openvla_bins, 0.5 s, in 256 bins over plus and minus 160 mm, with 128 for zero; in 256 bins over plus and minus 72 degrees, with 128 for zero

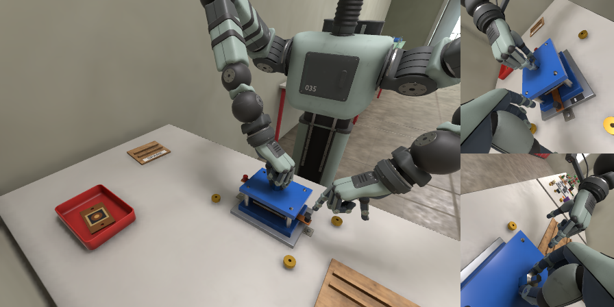R 115 76 545, -2 85 52, 75 36 -55, 6, tips 14 26 104, 15 52 105, 5 38 53, -9 36 47. L 237 125 476, -2 84 54, 97 14 -18, 61, tips 13 11 103, 13 -89 104, 5 -36 62, -8 -33 56. Base. Camera 1239, 2 -84 -54

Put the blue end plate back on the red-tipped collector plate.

128 132 130 128 128 128 0 127 122 130 127 134 131 128 128 128 128 128 128 123 130 126 128 128 128 178 128 126 129 128 134 130 128 128 128 128 128 128 128 128 128
